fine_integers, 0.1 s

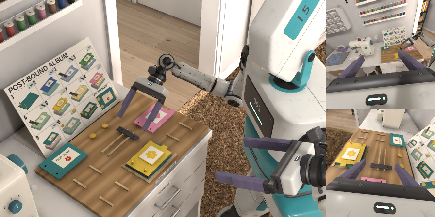R 458 -375 83, 62 53 -58, 65 -76 0, 112. L 297 230 481, 66 -66 -37, -72 -69 -6, 128. Base. Camera 609 899 1279, -15 -73 -66, -98 21 -1
45843,-37496,8288,-23810,-8760,-12293,11174,29653,23017,48060,21078,-9508,14709,12800,0,0,0

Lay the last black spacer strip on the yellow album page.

46058,-38217,8290,-23888,-8733,-12324,11174,29649,23027,48056,21081,-9508,14705,12800,-15,4,3
